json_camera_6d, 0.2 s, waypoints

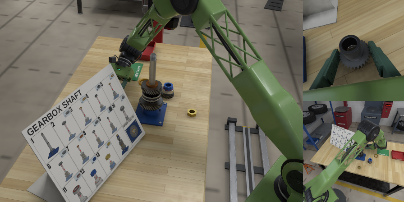R -179 -28 1492, -37 88 -30, -91 -28 31, 65. Base. Camera 1772, 4 -80 -60
{"arm": {"position": [-0.179, -0.028, 1.492], "rotation": [-0.189, -0.385, -0.903, -0.909, -0.280, 0.310], "gripper": 0.065}, "base": [0.000, 0.000, 0.000]}

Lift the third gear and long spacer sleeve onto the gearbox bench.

{"arm": {"position": [-0.179, -0.027, 1.492], "rotation": [-0.189, -0.386, -0.903, -0.909, -0.279, 0.310], "gripper": 0.055}, "base": [0.000, 0.000, 0.000]}
